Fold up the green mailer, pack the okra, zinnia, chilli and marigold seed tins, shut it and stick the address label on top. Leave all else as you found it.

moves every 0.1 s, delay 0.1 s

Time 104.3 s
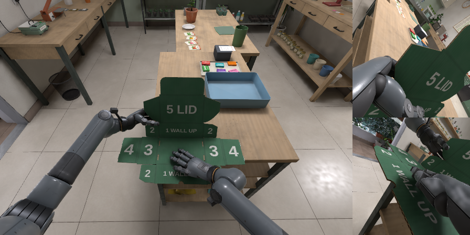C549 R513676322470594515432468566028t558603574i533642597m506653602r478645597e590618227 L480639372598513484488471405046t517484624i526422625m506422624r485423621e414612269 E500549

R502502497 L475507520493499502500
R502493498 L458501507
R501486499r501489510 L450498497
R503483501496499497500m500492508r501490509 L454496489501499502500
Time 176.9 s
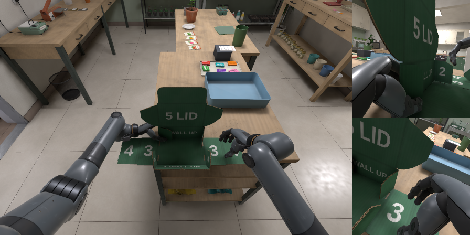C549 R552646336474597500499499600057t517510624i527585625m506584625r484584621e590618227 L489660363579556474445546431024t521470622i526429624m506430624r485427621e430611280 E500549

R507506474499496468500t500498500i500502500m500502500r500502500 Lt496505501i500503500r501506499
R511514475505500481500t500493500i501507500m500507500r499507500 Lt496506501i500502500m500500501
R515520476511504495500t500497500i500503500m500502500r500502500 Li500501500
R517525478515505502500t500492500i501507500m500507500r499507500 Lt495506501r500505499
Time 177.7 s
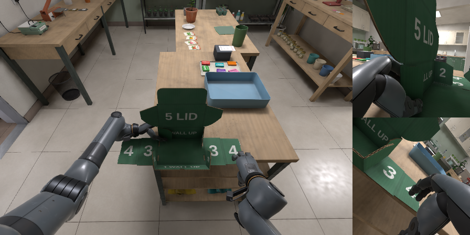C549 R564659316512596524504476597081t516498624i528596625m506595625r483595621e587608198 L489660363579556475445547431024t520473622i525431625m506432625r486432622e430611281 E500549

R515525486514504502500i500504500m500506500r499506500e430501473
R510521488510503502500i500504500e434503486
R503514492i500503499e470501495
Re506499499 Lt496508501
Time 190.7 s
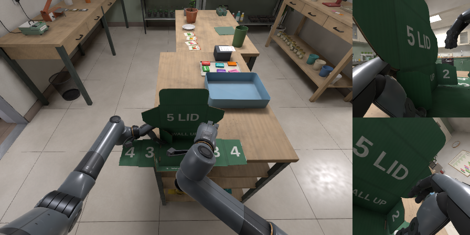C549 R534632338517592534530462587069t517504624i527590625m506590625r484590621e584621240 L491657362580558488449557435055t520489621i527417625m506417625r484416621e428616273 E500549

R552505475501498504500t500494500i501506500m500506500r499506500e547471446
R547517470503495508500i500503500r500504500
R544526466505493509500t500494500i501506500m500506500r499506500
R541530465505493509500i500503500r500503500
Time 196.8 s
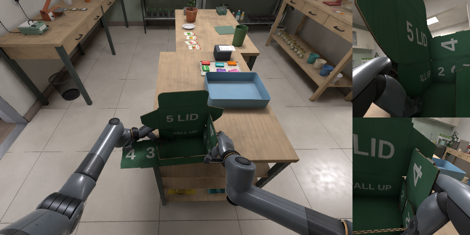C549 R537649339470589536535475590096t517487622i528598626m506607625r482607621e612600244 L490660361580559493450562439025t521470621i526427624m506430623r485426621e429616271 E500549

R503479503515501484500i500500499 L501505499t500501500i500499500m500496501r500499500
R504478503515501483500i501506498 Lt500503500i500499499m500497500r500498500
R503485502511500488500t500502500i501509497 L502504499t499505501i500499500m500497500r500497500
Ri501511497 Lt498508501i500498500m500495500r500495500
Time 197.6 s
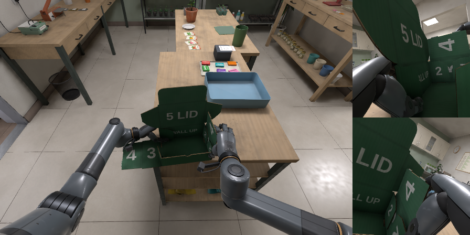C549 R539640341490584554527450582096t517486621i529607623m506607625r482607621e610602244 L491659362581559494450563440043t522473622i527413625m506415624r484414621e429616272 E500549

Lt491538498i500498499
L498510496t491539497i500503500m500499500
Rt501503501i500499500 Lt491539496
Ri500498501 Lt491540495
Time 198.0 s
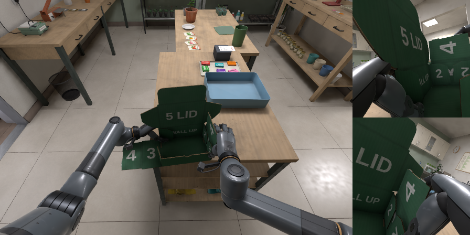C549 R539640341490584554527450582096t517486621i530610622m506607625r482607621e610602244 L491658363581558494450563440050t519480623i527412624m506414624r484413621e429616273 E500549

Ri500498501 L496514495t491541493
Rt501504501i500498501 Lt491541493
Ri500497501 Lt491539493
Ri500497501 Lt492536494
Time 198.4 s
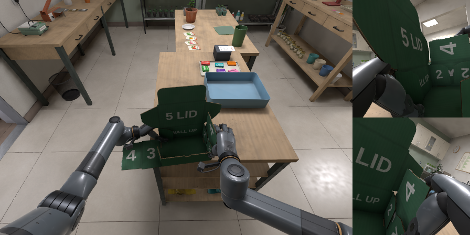C549 R539640341490584554527450582096t517487622i529608623m506607625r482607621e610602244 L491657363581558494450563440051t519481624i527413624m506414624r484413621e429616273 E500549

Rt501504502 Lt492534494
Lt492531495
Lt492529495
Rt500504501 Lt493527496
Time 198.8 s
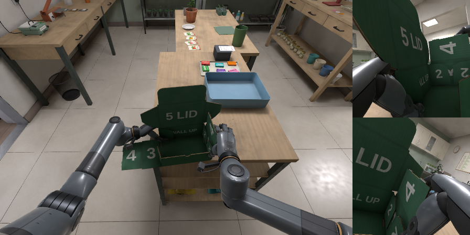C549 R539640341490584554527450582096t517488622i529606623m506607625r482607621e610602244 L491658363581558493450563440050t519480623i527413624m506414624r484413621e429616273 E500549

Lt493525497
Lt493524498
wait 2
Rt500502500i500499500 Lt495519501i500502500m500501500r500503500
Ri500498500 Lt497512502i500505500m500502500r501506500
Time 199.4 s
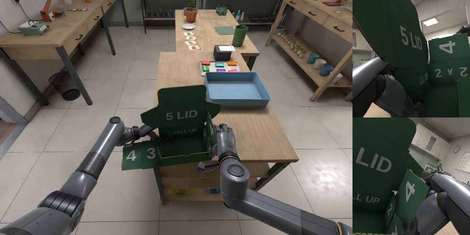C549 R539640341490584554527450582096t517490623i529606623m506607625r482607621e610602244 L491658362581559493450562440049t519479621i527413624m506414624r484413621e429616272 E500549

Ri500498500 Lt497508503i500506501m500503500
Ri500497501 L498510497t497512502i500504500m500501500
Ri500497501 Lt496511502i499507500m500505500r501506500
Rt501501500i500496501 L500510498t496510502i499508500m500506500r501508500
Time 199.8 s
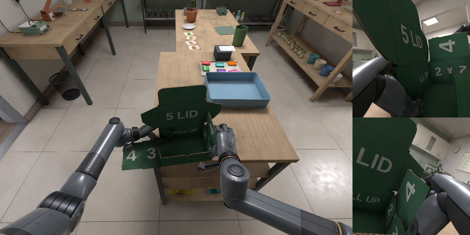C549 R539640341490584554527450582096t517490622i529603624m506607625r482607621e611602244 L490659362581559493450562440040t522473622i527416625m506416624r484419621e429616272 E500549

Rt501502500i500496501 L500512498i499508500m500507500r501508500
Rt502501500i500497501 L500514497t495509502i499508500m500506500r501506500
Rt502501500i500497501 L502516497r500504500
R501501502 L503515498t493513502i500505500
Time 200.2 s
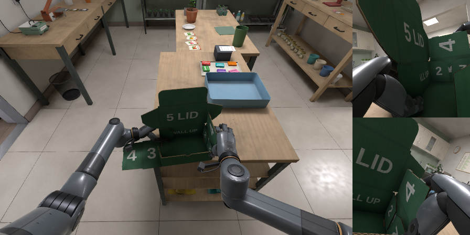C549 R539640341490584554527450582095t517491622i528599625m506607625r482607621e611602244 L490660362581559493450562440030t524469622i526422625m506423625r485428621e429616273 E500549

Ri500498500 Lt492515502
R501502502500501500500 Lt492517503i500503500
Ri500499500
hold
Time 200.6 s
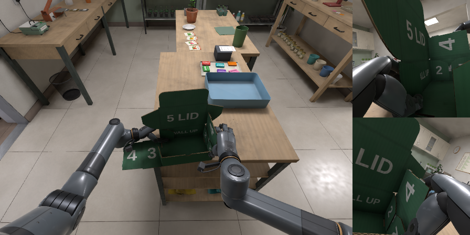C549 R540640341491583554528450582094t518491622i528596625m506607625r482607621e611602245 L490661362581559493450562440026t525466620i526423625m506425624r485430621e430616274 E500549

Rt500501500
Li500502499
Ri500499500
R500501503 L503512498
R498501503499496500500e505494504
R495501504499490501500i500499501e511487505 Lt492518503
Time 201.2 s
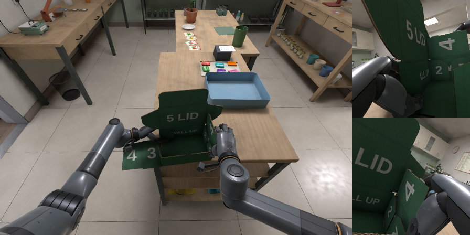C549 R539640341489584554526450583093t518491622i528595626m506607625r482607621e611601245 L490661362581559493450562440026t525467621i526423625m506425624r485430621e430616273 E500549

R493500504499485501500
R491501504499484501500 Lm500499500
R489504505497483503500 Li500502500
R488507506494481506500i500501500
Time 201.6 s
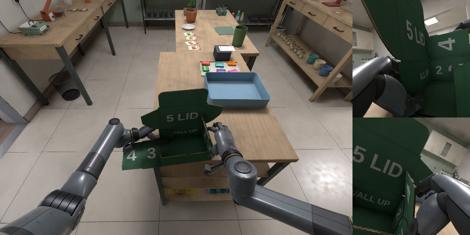C549 R536640342478584549510451587093t517491622i528594627m506607625r482607621e615596247 L490661362580559493450562440026t525467620i526423624m506424624r485430621e429616273 E500549

R489509506492483504500i500502499e509482515
R492510505492490496500i500502499
R495511504492496489500i500502499
R497511504492498486500i500502499
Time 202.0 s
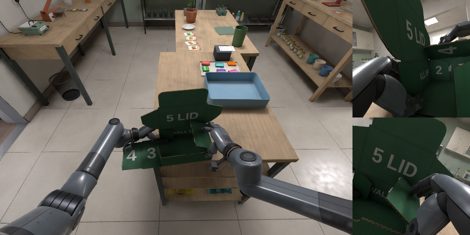C549 R531643342470589535493461592094t518491622i528596626m506607625r482607621e618590252 L490661362580559493450562440027t525467620i526423625m506424625r485430621e429616274 E500549

R498510503493500484500
R497508502494503482500
R497507501495504481500i500499501
R496506501495505481500t499501500
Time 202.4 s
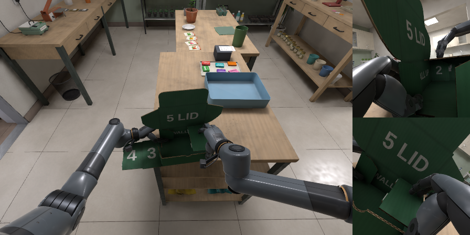C549 R531646342493596528486471595095t518491622i528598625m506607625r482607621e616588263 L490661362581559493450562440027t525467620i526423625m506424625r485430621e430616274 E500549

R496505501495505480500i500497501m500499500e479510527
R496505501495505480500e477510527
R497505501496504485500t500498500m500498500
R499505500497502492500t500496500
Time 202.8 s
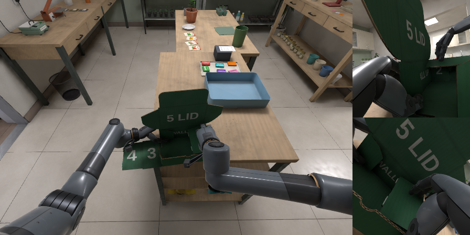C549 R530647342521595523486480597095t517492622i528598625m506608624r482607621e608592273 L490661362581559493450562440027t525467620i526423625m506424625r485430621e430616273 E500549

Rt500496500
hold
Rt500499500m500497501
hold
Ri500496501
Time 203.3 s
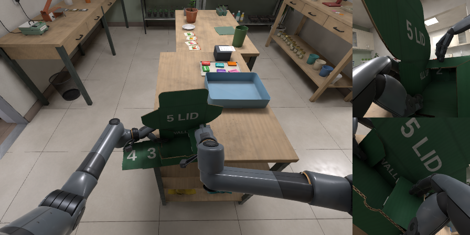C549 R530647342525594522486481597096t517487622i528598625m506608624r482607621e605594276 L490661362581559493450562440027t525467620i526423625m506424625r485430621e430616273 E500549

hold
R499506501498498502500
R490511499497492507500m500496501
R487514496496485511500
R493514492494482510500
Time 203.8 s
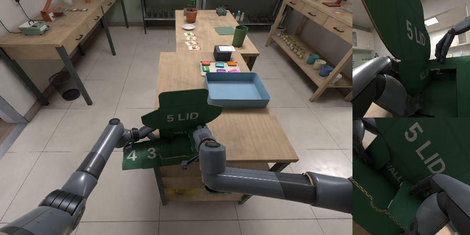C549 R526648341517596522479482596096t517487622i528595626m506608624r482607621e606593275 L490661362581559493450562440027t525467620i526423625m506424625r485430621e430616274 E500549

R501513490492481507500i501508498
R505512490492480506500i501511497
R506512491492480506500m500500499r500495501e518473495
R507511493491480506500m500502499
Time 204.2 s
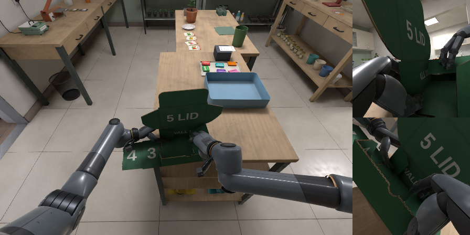C549 R525653336500599516451487586096t517487622i529604624m506604625r482610620e615584270 L490661362581559493450562440026t525467620i526423625m506424625r485430621e430616274 E500549

R509509496492480505500r501494501
R512506499493479501500i500501500m500502500
R514503501495478498500r500495502
R515502504496477496500
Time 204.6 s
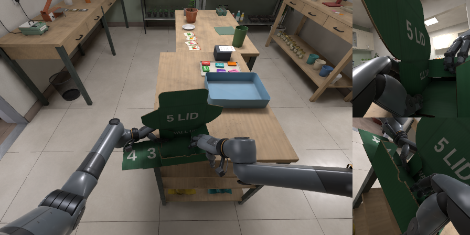C549 R529655334495600506426492567096t517487622i529606623m506607624r482607620e619570274 L490661362581559493450562440027t525467620i526423625m506424625r485430621e430616274 E500549

R515501506496477496500
R513500508496479497500
R512500509496482497500e479452534 Le504502500
R510501509498485497500e476460530
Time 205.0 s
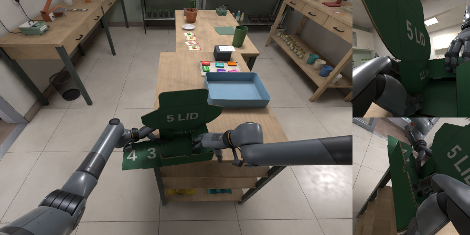C549 R534654336498600501409498541096t517487622i529606623m506607625r482606621e613551286 L490661362581559493450562440027t525467620i526423625m506424625r485430621e430616273 E500549

R508501509500489497500e477468524
R507501510501491497500e477474520
R505501511502491497500r500498500e485486513
R504502510502490498500
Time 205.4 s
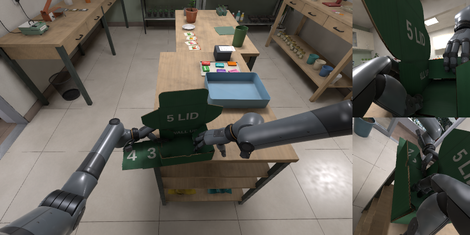C549 R537654339501600503404500528096t517487622i529606623m506607625r482606621e607541294 L490661362581559493450562440027t525467620i526423625m506424625r485430621e430616273 E500549

R506502514503486497500r500499500
R509501518504481496500
R509500521505478496500r500500501
R507500521506478496500
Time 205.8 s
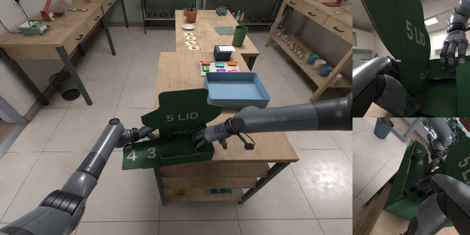C549 R539653344504599510400504504096t517487622i529606623m506608624r482606621e608547293 L490661362581559493450562440027t525467620i526423625m506424625r485430621e430616273 E500549

R505501518510486495500
R504502514514497494500r500501499e497485502
R504502510515502495500r500501499
R503501508514502497500i500497501
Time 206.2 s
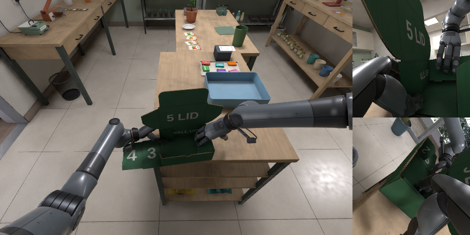C549 R541653352510595529401513491096t517487622i529608623m506607624r482606621e607546294 L490661362581559493450562440026t525467620i526423625m506424625r485430621e430616273 E500549

R502502506512501497500e505502495
R500502504512501497500i500496501e517525483 Le504499500
R501503506514502497500i500496501e524541472
R505502506516503497500e521542471
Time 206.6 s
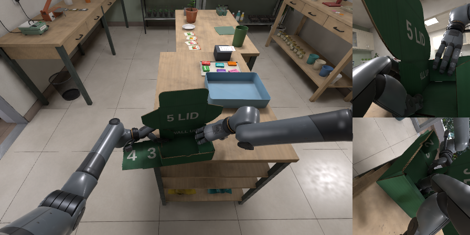C549 R541653353514589544402518495096t517487622i529607623m506607625r482607621e610549291 L490661362581559493450562440027t525467620i526423625m506424625r485430621e430616273 E500549

R506501505516503497500i500497501e516538472
R505501503516503498500i500496502e513535472
R506501502516504498500e510533472
R507501502515504498500i500496501e507532472
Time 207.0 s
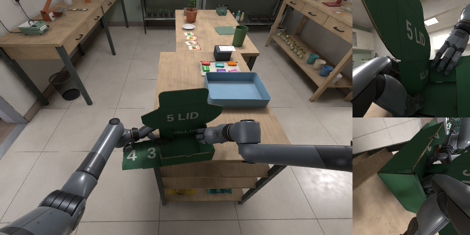C549 R543652354520575564403522505096t517487622i529607623m506607625r482607621e618568277 L490661362581559493450562440027t525467620i526423625m506424625r485430621e430616273 E500549

R507501502515504498500i500495501
R506501502512503498500
hold
hold
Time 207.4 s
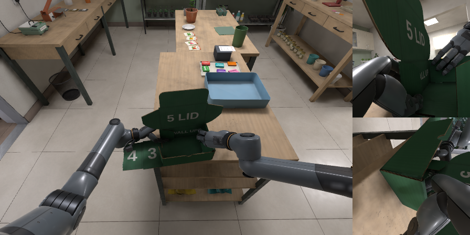C549 R544652354523564574403522511096t517487622i529605624m506607625r482607621e619577269 L490661362581559493450562440026t525466620i526423625m506424625r485430621e430616274 E500549

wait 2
Ri500498500
Rt500502501i500496501m500498500r500498500
R504502505
R504503505501500499500t500503501i499494502m500496500r500497500
R503503505i499494502
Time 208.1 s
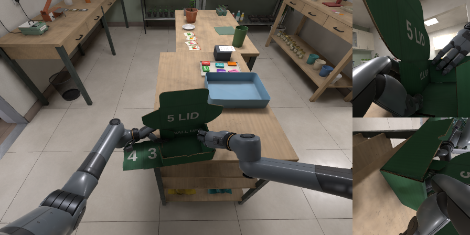C549 R544652354523563574403522511096t517488622i529605624m506606625r482605621e619578268 L490661362581559493450562440026t525466620i526423625m506424625r485430621e430616273 E500549

R503503506500500499500i500498501r500497500
R502504506498499500500t500504501i500499500r500495500
R501505506498499500500t500509502i500497501m500498500
R500505505497499501500t500509502
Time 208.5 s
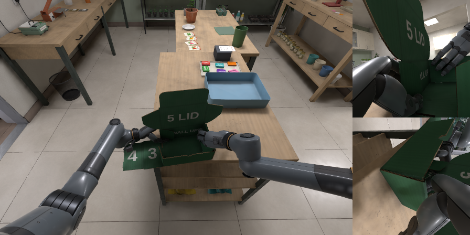C549 R543652355521564574403522509096t517491623i529604624m506603625r483601621e619578269 L490661362581559493450562440026t525466620i526423625m506424625r485430621e430616274 E500549

R500505504497498501500t500508501i500497501r500498500
R500505504497498501500i500497501m500498501r500498500
R498505503497498501500t500503500m500498500
R498505503497498501500i500496501m500498500r500498500
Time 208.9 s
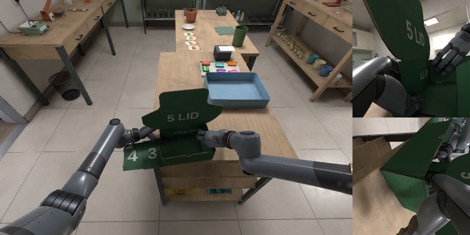C549 R542653355518567572402520506084t517501625i529602625m506601625r483598621e618577271 L490661362581559493450562440026t525466620i526423625m506424625r485430621e430616273 E500549

R497505503497498501500t500502500
R497505503497498501500i500497501m500499500r500498500
R498504503497498502500m500499500
R498504503497498502500t500501500i500497500m500498500
